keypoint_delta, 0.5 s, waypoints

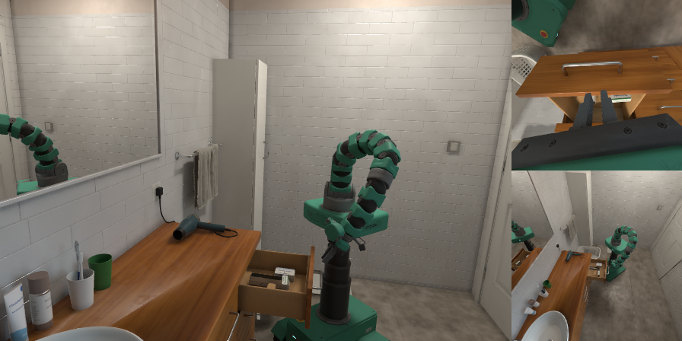R 304 619 1267, -49 86 14, -7 12 -99, 15. Camera 799, 1 20 98, 100 -3 0

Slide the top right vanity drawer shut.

R479563492519499526506502529
